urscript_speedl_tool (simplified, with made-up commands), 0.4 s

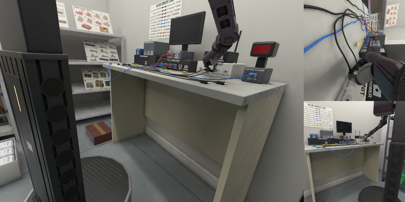R 306 50 711, 51 77 38, -60 1 80, 1, tips 14 30 104, 14 50 105, 6 38 53, -8 36 47, -18 35 42. Base. Camera 939, 2 31 95, 100 -6 0

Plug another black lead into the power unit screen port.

speedl(in_tool([-0.013, -0.002, 0.010, 0.03, -0.01, 0.01]), a=5)
rq_move(255)
set_thumb([0.000, 0.000, 0.000])
set_index([0.000, 0.000, 0.000])
set_middle([0.000, 0.000, 0.000])
set_ring([0.000, 0.000, 0.000])
set_little([0.000, 0.000, 0.000])
set_base([0.000, 0.000, 0.000])
